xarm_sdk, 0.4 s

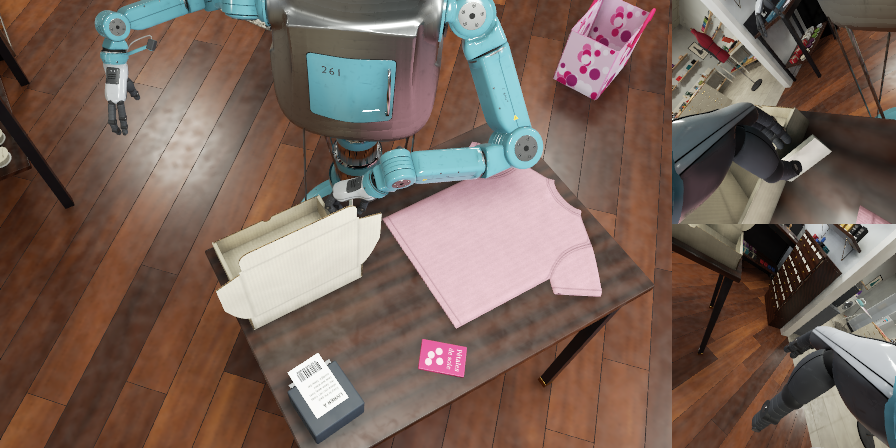R 140 -577 121, 0 0 -100, 100 0 0, 96, tips 15 -12 123, 21 106 124, 4 106 125. L 329 24 81, 0 0 -100, -6 100 0, 31, tips 16 -24 124, 21 -69 125, 4 -71 125. Base. Camera 1115 142 1334, -51 -10 -86, -15 99 -2
right.set_servo_cartesian([140.0, -577.3, 121.1, -180.0, 0.0, 90.0])
right.set_gripper_position(850)
right.move_thumb(15.0, -12.0, 123.1)
right.move_index(21.2, 105.6, 124.3)
right.move_middle(4.0, 106.3, 125.3)
left.set_servo_cartesian([328.6, 24.4, 81.3, -180.0, -0.1, -176.8])
left.set_gripper_position(276)
left.move_thumb(15.5, -24.1, 124.2)
left.move_index(20.8, -69.5, 125.4)
left.move_middle(4.4, -71.0, 125.2)
base.move(0.0, 0.0, 0.0)

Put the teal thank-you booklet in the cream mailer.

right.set_servo_cartesian([140.0, -577.3, 121.0, -180.0, 0.0, 90.0])
left.set_servo_cartesian([328.4, 24.0, 59.6, -180.1, 0.2, -177.5])
left.set_gripper_position(284)
left.move_thumb(15.6, -23.3, 123.7)
left.move_index(20.8, -69.8, 125.9)
left.move_middle(4.3, -70.7, 125.4)
base.move(0.1, -0.1, 0.0)
